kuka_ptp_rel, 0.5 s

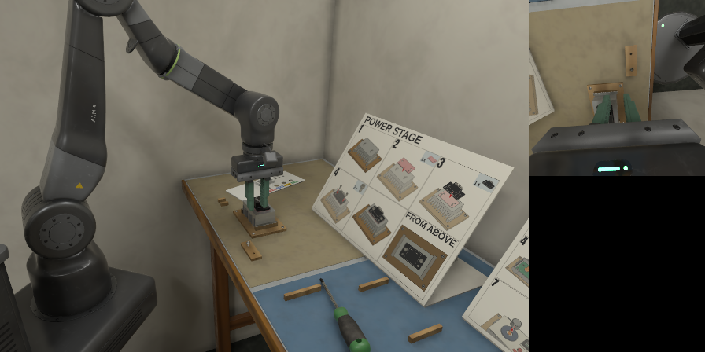R joints 40 25 98 0 57 99, 335 -314 92, 0 0 -100, -66 75 0, 24. Torso joints 364. Camera -439 -569 518, 88 27 -40, 30 -95 1

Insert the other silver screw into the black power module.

PTP_REL {A1 4.07, A2 1.23, A3 7.73, A4 0.01, A5 -8.97, A6 -4.08}
